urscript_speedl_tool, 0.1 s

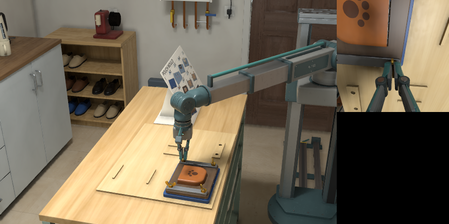R 40 927 1529, 1 100 0, -99 1 15, 3. Base. Camera 996, -1 43 90, 100 2 0

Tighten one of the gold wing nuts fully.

speedl(in_tool([0.000, 0.000, 0.000, 0.00, 0.00, 0.00]), a=5)
rq_move(255)
set_base([0.000, 0.000, 0.00])
